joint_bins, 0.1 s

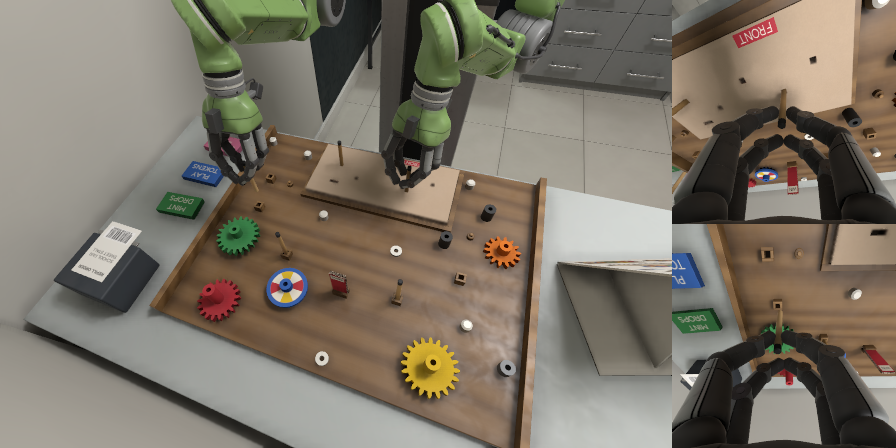R joints 4 -27 86 57 45 -125 -51, 522 -225 145, 26 0 -96, -2 100 0, 4, tips 18 -16 147, 18 4 148, -18 6 147, -18 -6 147. L joints -24 -28 49 103 127 138 42, 408 53 96, 25 -11 -96, 34 94 -2, 7, tips 18 9 148, 18 -13 148, -18 -8 146, -18 8 146. Torso joints 706. Base. Camera 838 122 596, -48 -26 -84, -35 93 -9

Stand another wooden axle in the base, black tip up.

117 117 127 144 132 121 137 0 128 128 128 128 128 128 128 128 128 128 128 128 129 127 142 123 114 146 113 23 128 129 128 128 127 128 128 127 128 128 129 128 129 128 128 128
